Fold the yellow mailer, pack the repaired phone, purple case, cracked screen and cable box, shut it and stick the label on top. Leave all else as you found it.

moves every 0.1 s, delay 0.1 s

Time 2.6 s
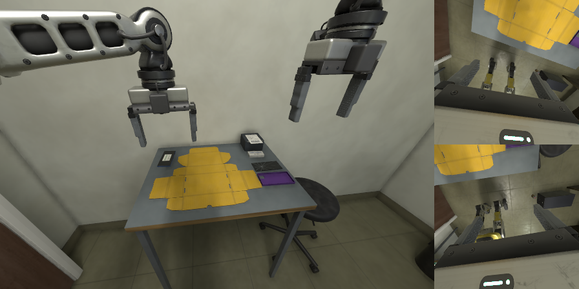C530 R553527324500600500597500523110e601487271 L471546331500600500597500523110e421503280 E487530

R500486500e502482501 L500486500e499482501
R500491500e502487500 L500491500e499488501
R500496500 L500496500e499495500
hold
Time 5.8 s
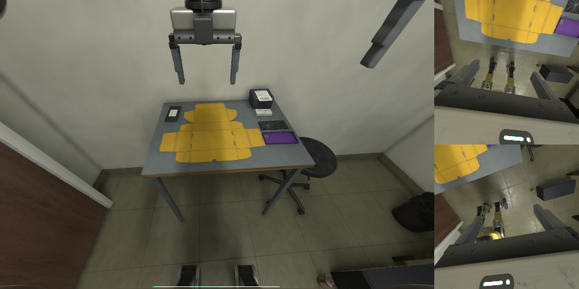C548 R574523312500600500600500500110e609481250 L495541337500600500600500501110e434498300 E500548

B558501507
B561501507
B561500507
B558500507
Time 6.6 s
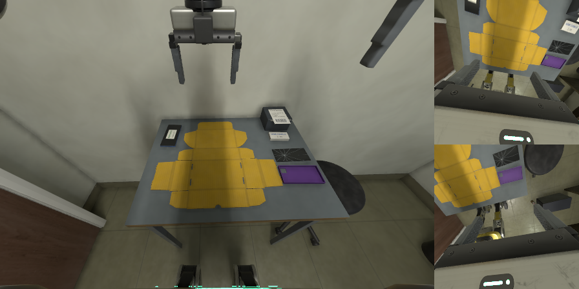C548 R574523312500600500600500500110e609481249 L495541337500600500600500501110e435498298 E500548

hold
hold
hold
hold
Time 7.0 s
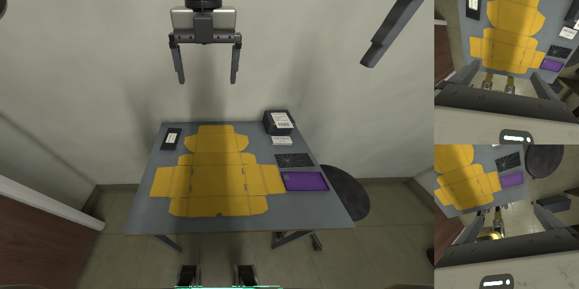C548 R574523312500600500600500500110e609481250 L495541337500600500600500501110e435498299 E500548

hold
hold
hold
hold
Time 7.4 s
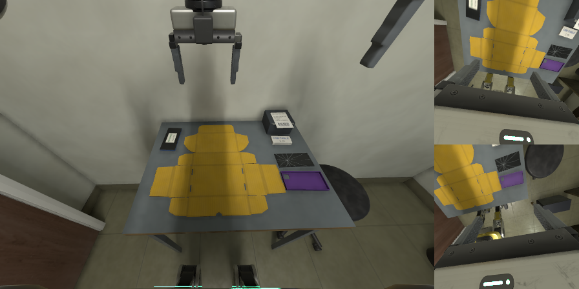C548 R574523312500600500600500500110e609481250 L495541337500600500600500501110e434498299 E500548

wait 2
R502499500501501500500
R505498500502503501500
R508498500503505502500
R510497501504506503500
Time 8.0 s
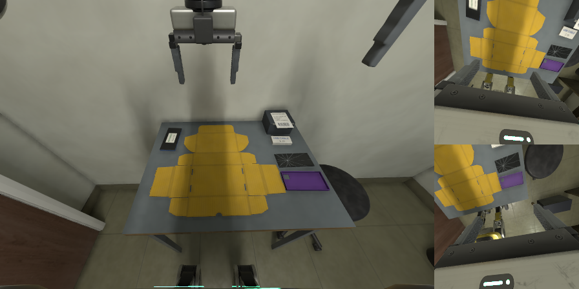C548 R575522312499600501600501498110e610481249 L495541337500600500600500501110e434498299 E500548

R512496501505508504500e508505488
R515496501505509505500e509507485
R517496500506511505500e511511484
R519496501507512506500e513514483
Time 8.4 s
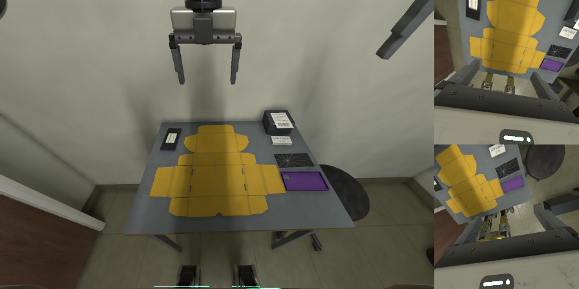C548 R579521312495600508599506489110e613484244 L495541337500600500600500501110e434498299 E500548

R520496501508513508500e514516482
R520497501508513509500e514519482
R520499502508513510500e514523484
R519500503508514511500e515526485
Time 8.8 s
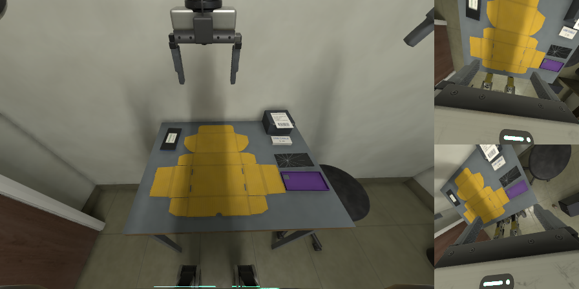C548 R588519312486597520594519472110e619491236 L495541337500600500600500501110e434498299 E500548

R518501504508514513500e515529487
R515502506508513514500e514532490
R511504509508512515500e512534495
R507504512507511515500e511535499
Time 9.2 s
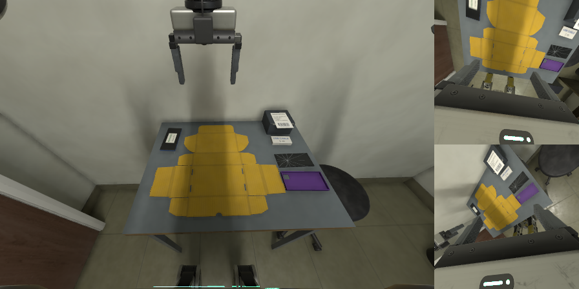C548 R596520314475590536581540457110e626504231 L495541337500600500600500501110e434498299 E500548

R502504514507510516500e509534504
R496503517507509517500e508537509
R490501520506506517500e505535516
R483498522505504517500e502532522
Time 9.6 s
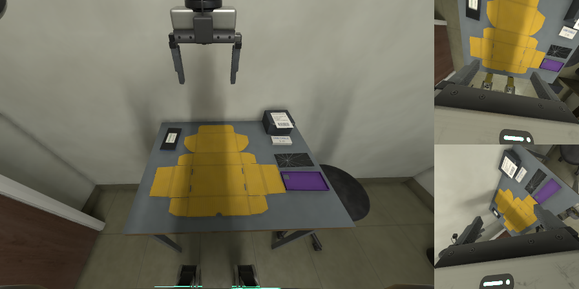C548 R597521320459575552558565451110e630520233 L495541337500600500600500500110e434498299 E500548

R477496524505503516500e500530526 Le500501500
R470495526504500514500e498526533
R462498528502497512500e494520538
R456507530500495508500e491515539
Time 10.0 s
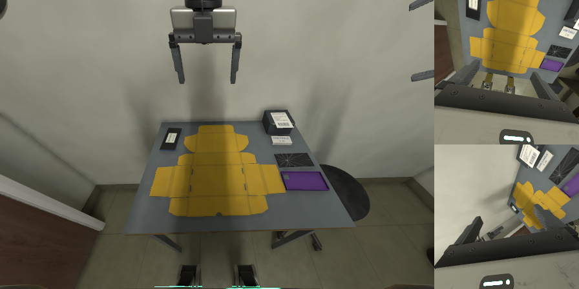C548 R589520329447561559540579454110e630533245 L495541337500600500600500501110e434498299 E500548

R454519528498492502500e488511540
R456532524495490496500e487508536
R460544519494489491500e486503533
R464551514494488488500e486501529
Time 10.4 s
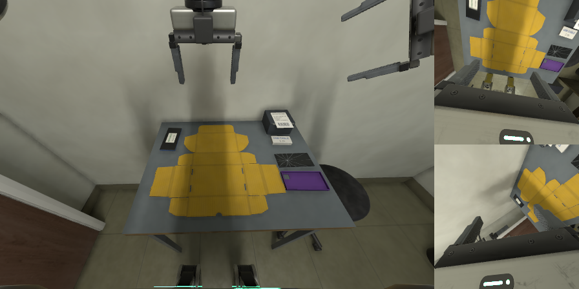C548 R570526342437558551538581456110e625538262 L495541337500600500600500501110e434498299 E500548

R468554510493487487500e486501526
R471554506493487486500e485501525
R474552502494487484500e485500523
R478550499495487484500e485496522
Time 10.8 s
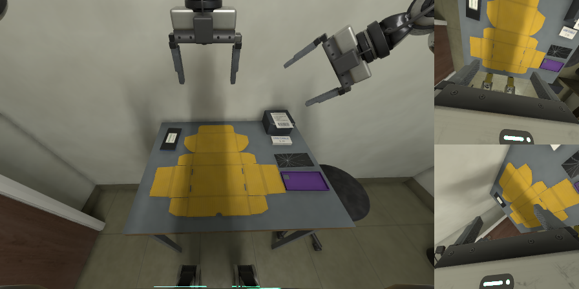C548 R553551348442575530563565458110e618539274 L495541337500600500600500501110e434498299 E500548

R482546497496487484500e486495519
R486543495496487484500e485497518
R489540494497487485500e485497517
R493536494497488485500e486495515
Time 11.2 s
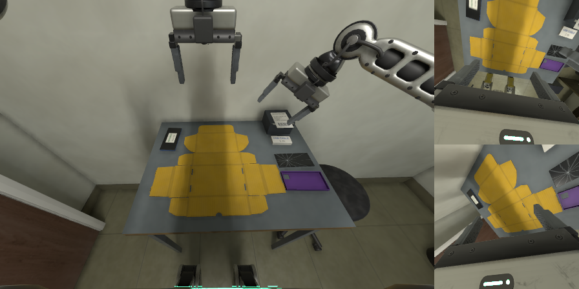C548 R545572347458590514584544469110e612538283 L495541337500600500600500500110e434498299 E500548

R497532495497489486500e487492514
R500528495498490487500e488493512
R502525495498491487500e489495510
R503521496499491488500e489493510
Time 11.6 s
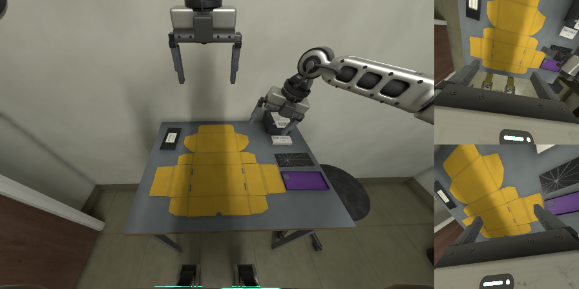C548 R543586344477597505596524484110e606535289 L495541337500600500600500501110e435498299 E500548

R504518497499492490500e489495509
R505514498499494491500e493495506
R505512497499495492500e492496506
R504509498499496494500e495498504
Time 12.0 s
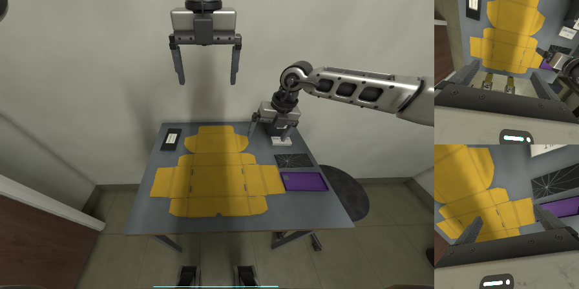C548 R545595343492600501600508495110e601533293 L495541337500600500600500501110e434498299 E500548

R504505499500497496500e496497503
R503505499500498497500
hold
hold
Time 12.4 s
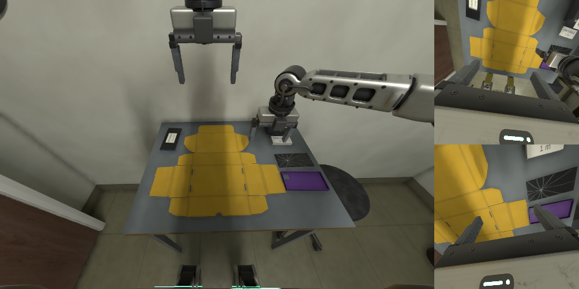C548 R546598342500600501600500500110e600532294 L495541337500600500600500500110e434498299 E500548

hold
R500503500500500500460 L495510495500500500460
R500507500500500500460 L490521490500500500460
R500509500499500500460 L485530485500500500460
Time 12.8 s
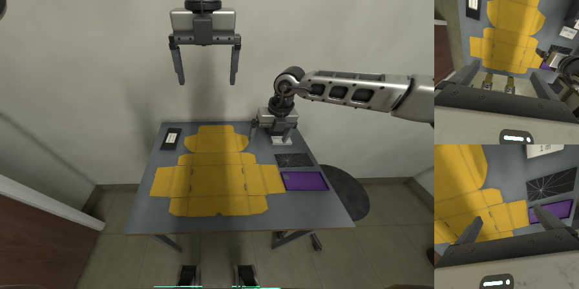C548 R546599342500600500600500500108e599532295 L494543336500600500600500500095e433498299 E500548

R500510500500500500460 L482536482500500500460
R500511500500500500460 L479543479500500500460
R500512500500500500460 L477547477500500500470e470515495
R500513500 L477548476
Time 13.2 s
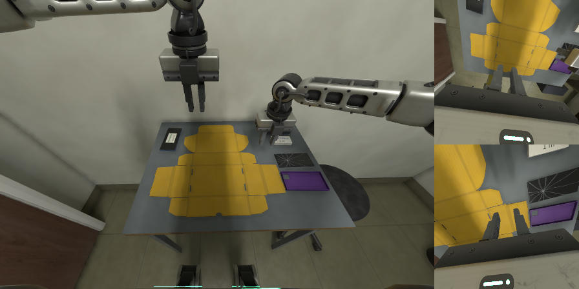C548 R546602342500600500600500500030e599534295 L487556330500600500600500501016e421504298 E500548

R500514500 L477547476
R500515500 L477547476
R500515500 L477548476
R500515500 L476548476
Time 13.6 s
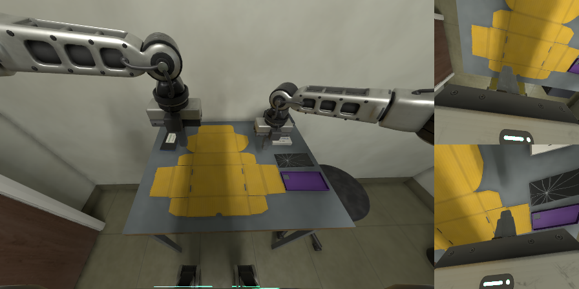C548 R546609342500600500600500500000e598537295 L476580318500600500600500501000e409513295 E500548

R500514499 L476547476e482518491
R500513500 L477547476
R500512500 L478547476
R500511500 L479543479
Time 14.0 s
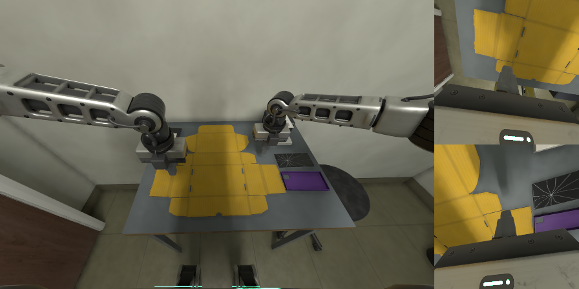C548 R546615342500600500600500500000e597540295 L466601307500600500600500501000e400522292 E500548

R500509500 L481537482
R500508500 L486529485
R500507500 L490521488
R500505500 L494512494
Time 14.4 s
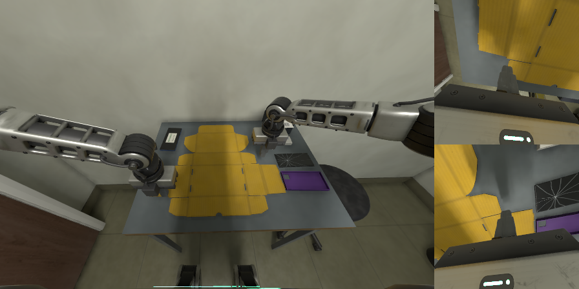C548 R546620342500600500600500500000e597542295 L458618299500600500600500500000e394531288 E500548

hold
hold
hold
hold
R499510499 L500510501
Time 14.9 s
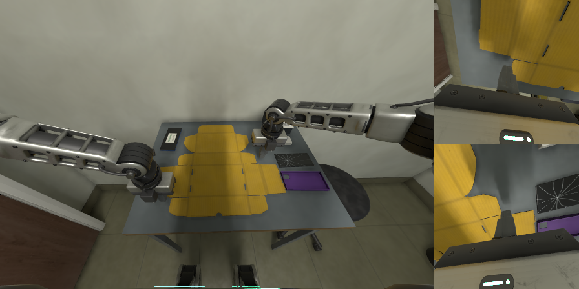C548 R546621342500600500600500500000e596543295 L456621297500600500600500501000e393532287 E500548

R499520499 L500520501
R499521499 L500521501
R499515499 L500515501
R498508498 L501508501
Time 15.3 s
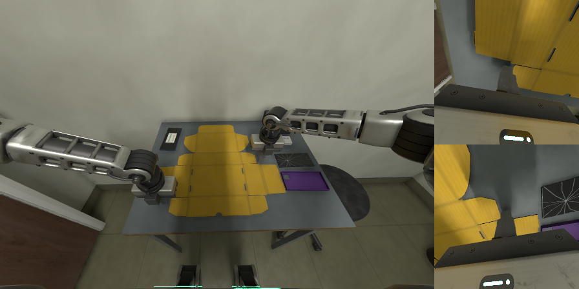C548 R546627342500600500600500500000e595546296 L456627298500600500600500501000e395536288 E500548

R497503497 L501503502
R493501495 L495501504
R489500493 L488500504
R486500493 L483500504
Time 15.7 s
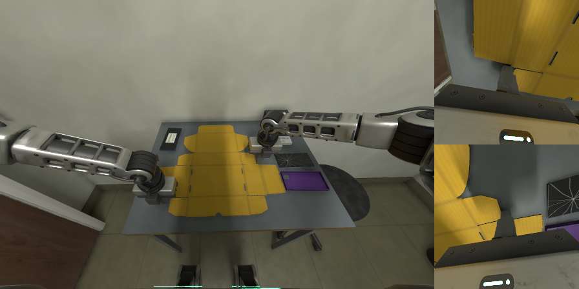C548 R544629340500600500600500500000e594547296 L455629299500600500600500500000e395537288 E500548

R487500494 L483500503e485502485
R493498497 L489498502e488502488
R499494500 L495494499e495499494
R502485503 L498486498
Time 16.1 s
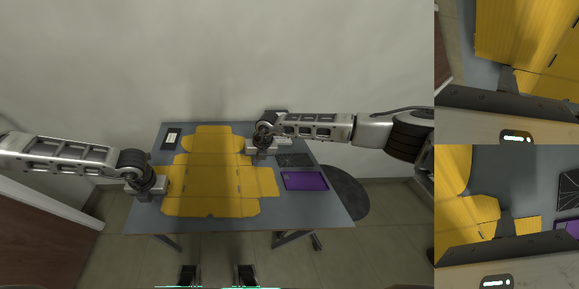C548 R540629338500600500600500500000e593547297 L449629300500600500600500501000e390537283 E500548

R503480503 L498480498
R502486501 L499486499
L500495499
hold
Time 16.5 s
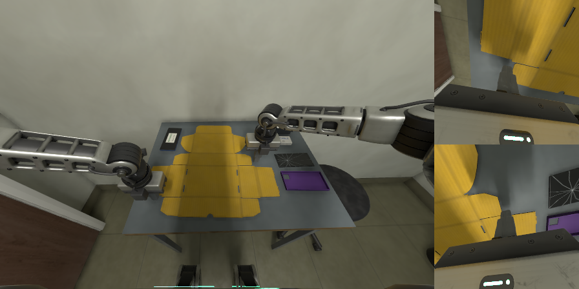C548 R540623339500600500600500500000e594544297 L449623299500600500600500500000e388534281 E500548

hold
R498499501500500501540 L502500512499500499540
R495498502500500502500 L505499526499500498500
R494499503500500502500 L508498537500501498500
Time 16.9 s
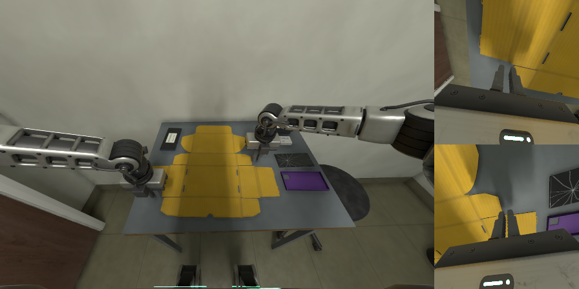C548 R540622339499600500600501500022e594544297 L449623303501600500600499501028e388534281 E500548

R494499503500500503500 L509498544500501497500
R493498503500501503500 L509498548500501496500
R493498503500501503500 L510498550501500496500
R493498503500500503500 L510498548501500497500
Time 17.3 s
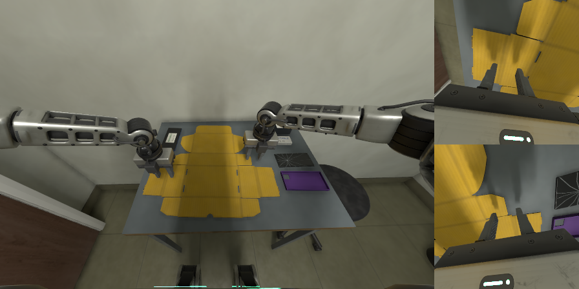C548 R537622340495600500600505499040e593544297 L453622323506600499600494499040e394534288 E500548

R494498503500500503500 L509498544500501497500
R495498503500501503500 L507498537
R496498502 L505498528501500498500e516501511
R497499501500500501500 L503499515
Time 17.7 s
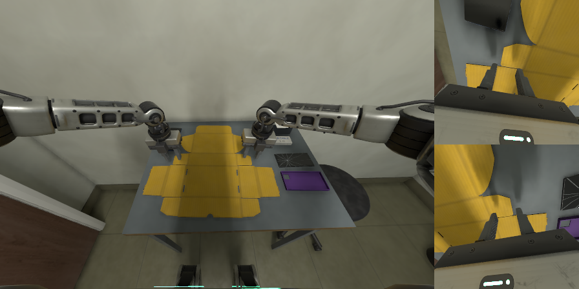C548 R534621342491600500600509498040e593545297 L457621340510600499600490499040e403537294 E500548

hold
L500501500500500500500
hold
hold
R500510500 L499510500
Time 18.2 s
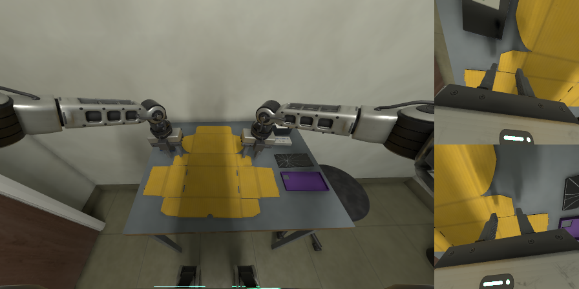C548 R534621342490599500599510499040e592545297 L457621343511599500599489499040e405537296 E500548

R499519501 L499519500
R499520501 L500520500
R499515501 L501515501
R498509500500500499500 L503509500500500501500
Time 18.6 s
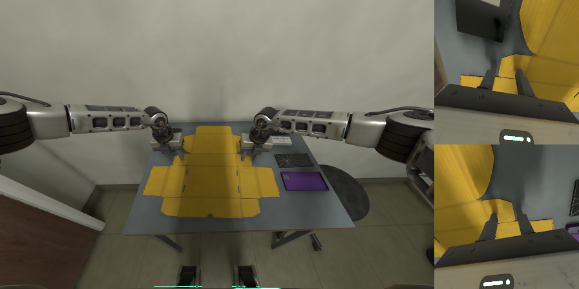C548 R533627342490599500599510499040e590548298 L457627343511599500599489499040e407540296 E500548

R496504500 L504504500500500502500
R494503500500500499500 L506503500
R492502500 L509502500
R492498500 L508498500
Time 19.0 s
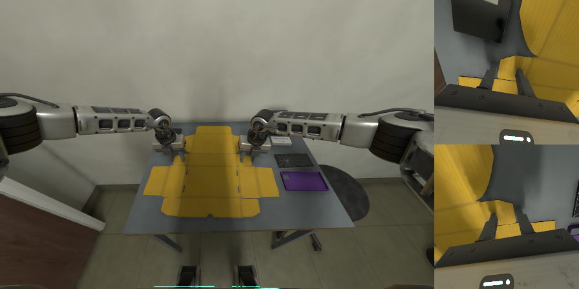C548 R533630342493600500600507498040e588549299 L458630343507600500600493499041e409542298 E500548

R494493500 L506493499
R494486500500499503500 L506486499500500498500
R492481500500499504500 L509481499500500496500
R489480500500500505500 L512480500500500495500
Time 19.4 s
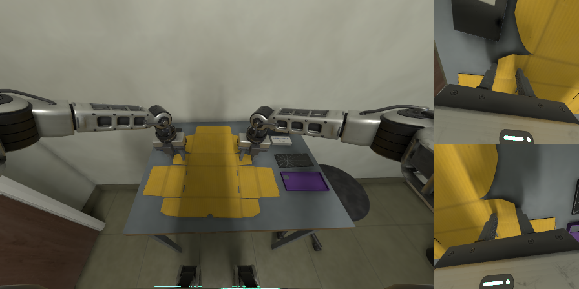C548 R532626342492600500600508499041e588548299 L459626343508600500600492499041e409540298 E500548

R486481500500500506500 L514481500500501494500
R484483500500499507500 L516484500500501493500
R486487500500499508500 L514487500500500491500
R502496500500500510500 L500496500500500489500
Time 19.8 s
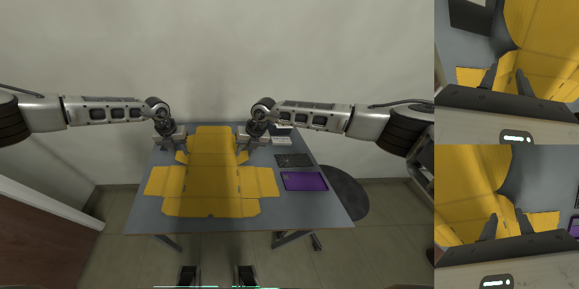C548 R527618342484599500599516499040e590546299 L464618343515599500599485499040e407537297 E500548

R518504500500501511500 L484504500500500488500
R521512499501500511500 L480513500500500489500
R514518499501500511500 L485518500500500490500
R506518500500500511500 L494518500500500489500
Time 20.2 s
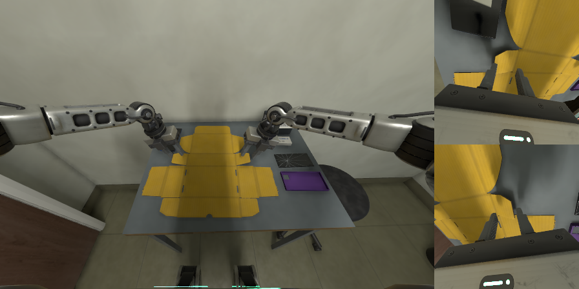C548 R532620342471596500596529499040e598548293 L459620343530595500595470499040e400541292 E500548

R499514501500500512500 L502514500500500487500
R492508500500500512500 L508507500500500488500
R489501500500500510500e501505498 L511501500500500491500
R490492500 L511493500500500495500e500499501
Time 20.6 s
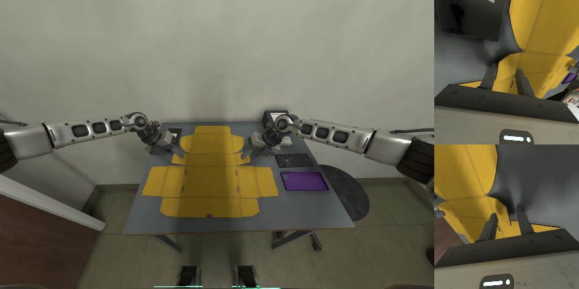C548 R532626342454589500589546499040e600555289 L459626343546589499589454499040e398548288 E500548

R491486501 L510486500
R488483500 L512482500
R484482500500500501500 L516483499
R479483500500500503500 L521484499500500498500
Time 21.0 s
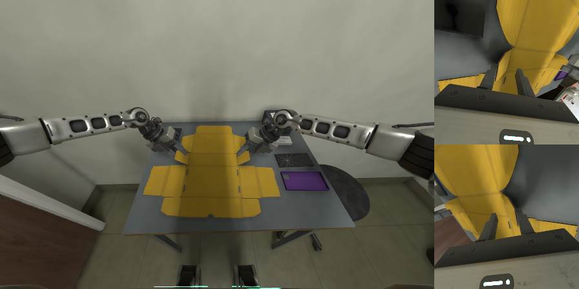C548 R526620342451587500587549499040e600552290 L464620343550587499587450499040e398546289 E500548

R476487500500500504500 L524486499500500496500
R474492500500500506500 L525491500500500493500
R473497501500500509500 L526497500500500491500
R473506501500500510500 L526506499500500490500
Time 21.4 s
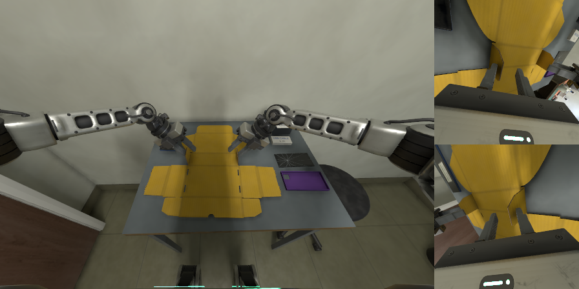C548 R516615342444583500583556499040e597552293 L475615343556583499583444499040e400545291 E500548

R475513500500500511500 L526512500500500489500
R478516500500500511500 L522517500500500489500
R483516500501500509500 L517517500500500491500
R491510500501500505500 L509510499500500494500
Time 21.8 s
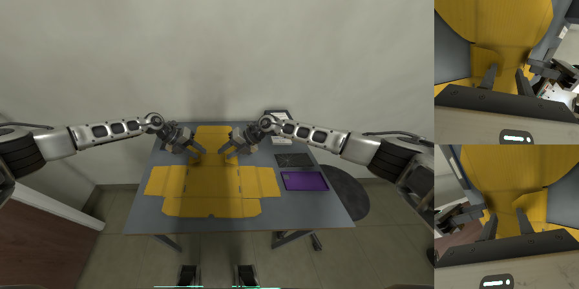C548 R506620343432573500573568499040e592560292 L485620343568573499573432499040e404554291 E500548

R497504500500500502500 L503503499
L500501500
hold
hold
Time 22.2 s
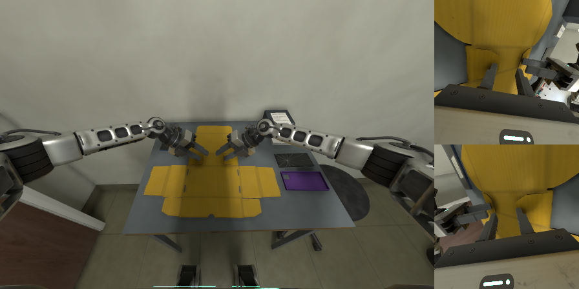C548 R504622343429571500571571499040e590563292 L487622343571571499571429499040e405557291 E500548

R501484500 L499483500
R503469497500500499500 L496468497500500501500e488477501
R511471481500500495500 L488471482500500506500e479471495
R518483463500500490500 L481483464500500511500e473471487
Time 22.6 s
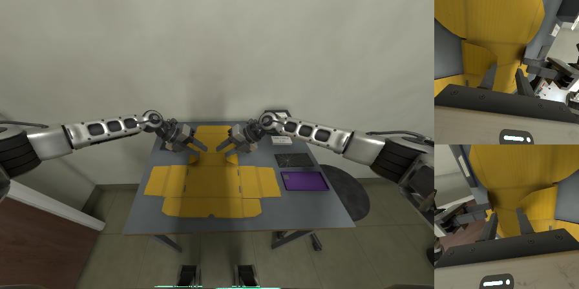C548 R505613341431572501572569499040e593559292 L485613341570572499572430499040e403552291 E500548

R523492452500500486500 L476492452500500514500e471470482
R526497447499500484500 L473497447500500516500e474474480
R528505447499500481500 L471505449500500518500e480480482
R529512451499500479500 L470512453500500520500e487486487
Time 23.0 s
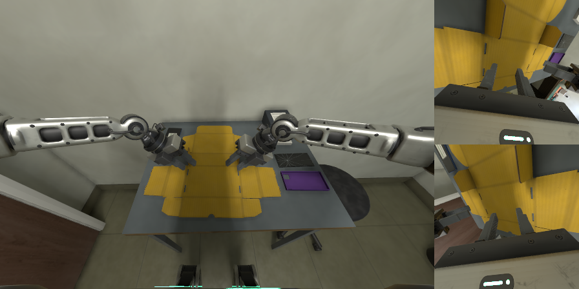C548 R516610320448585501585552499040e605549287 L475610320552585500585448499040e391540283 E500548

R530518456499500478500 L469518457499500521500e492490492
R530521460499500478500 L469520461499500522500e497496497
R527519465500499480500 L472519466500500521500
R523516471500499483500 L477516471500500517500
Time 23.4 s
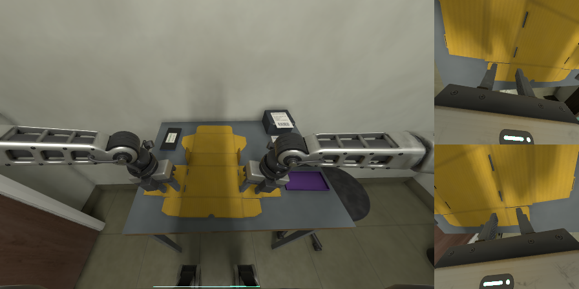C548 R527617303474597500596526498040e609546285 L463617304527596500596473499040e387535279 E500548

R513509483499500490500 L486509483500500510500
R504503494
L500501500
hold
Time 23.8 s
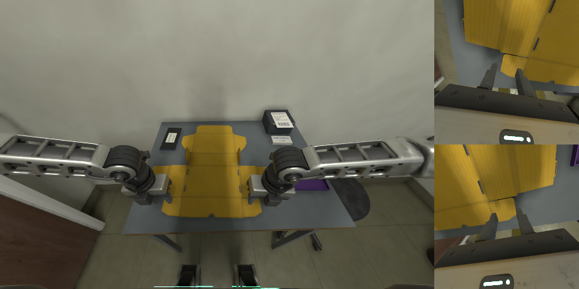C548 R533621295489599500599511499040e608547285 L456621296511599500599489499040e387536279 E500548

hold
hold
R502509500 L503509499
R504518499 L505517498
R503519499 L504518499
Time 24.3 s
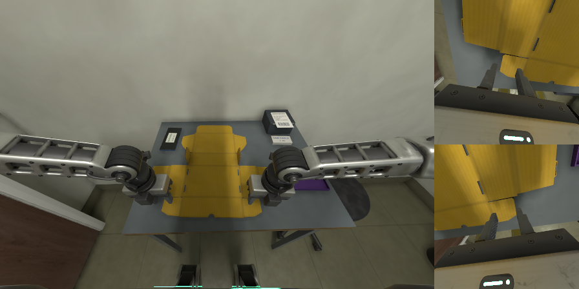C548 R534622295489599500599511499040e608547285 L457622296511599500599489499040e388537280 E500548

R500515500 L502515500
R497509500500499499500 L502509500500500501500
R496504500500500498500 L504504500500500502500
R494503500500500499500 L506503500
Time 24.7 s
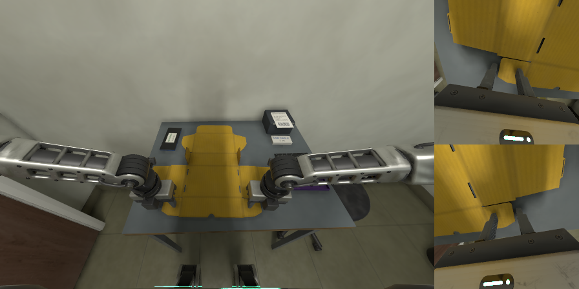C548 R534628295490599500599510499040e607550285 L458628295510599500599490499040e390541283 E500548

R492501500e493500506 L508501500
R491498500 L507498500
R494493500 L504493500
R493486500500500503500 L506486500500500497500
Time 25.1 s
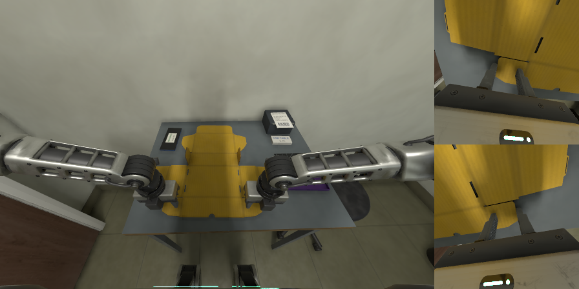C548 R533629295493600500600507499041e604550287 L460629295507600500600493499041e392541285 E500548

R492481500500500504500 L508481500500501496500
R489480500500499505500 L511480500500501495500
R486481500500499506500 L514481500500500494500
R484484500500500508500 L516483500500500492500
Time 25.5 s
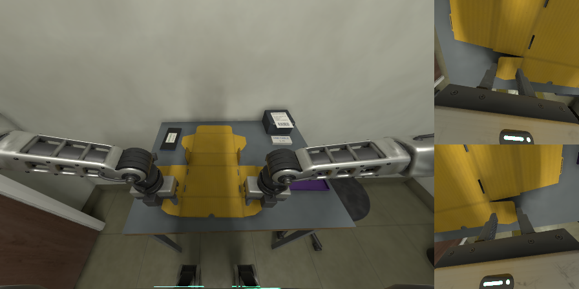C548 R531622295491600499600509499041e605547288 L461622295509600500600491499041e391538284 E500548

R486487500501500509500 L513488500500500491500
R500496500501500511500 L500497500500501489500
R515506500500500513500 L485506500500501487500
R519513500500500512500 L481513500500500488500e477501467
